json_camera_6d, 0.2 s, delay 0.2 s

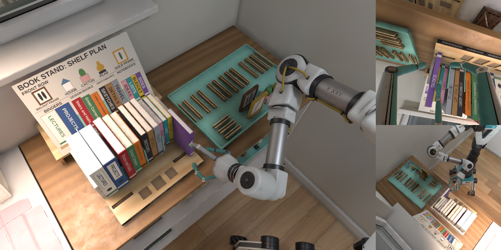R 36 102 987, -51 -19 84, -84 31 -44, 72, tips 0 -42 199, 36 21 199, -37 21 199. Base. Camera 1007, 0 -52 -85
{"arm": {"position": [0.036, 0.102, 0.987], "rotation": [0.179, 0.932, 0.316, -0.844, 0.310, -0.437], "gripper": 0.072, "thumb": [0.000, -0.042, 0.199], "index": [0.036, 0.021, 0.199], "middle": [-0.037, 0.021, 0.199]}, "base": [0.000, 0.000, 0.000]}

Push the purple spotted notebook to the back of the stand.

{"arm": {"position": [0.038, 0.119, 1.021], "rotation": [-0.029, 0.978, 0.206, -0.864, 0.080, -0.498], "gripper": 0.071, "thumb": [0.000, -0.042, 0.199], "index": [0.037, 0.021, 0.199], "middle": [-0.037, 0.022, 0.199]}, "base": [0.000, 0.000, 0.000]}
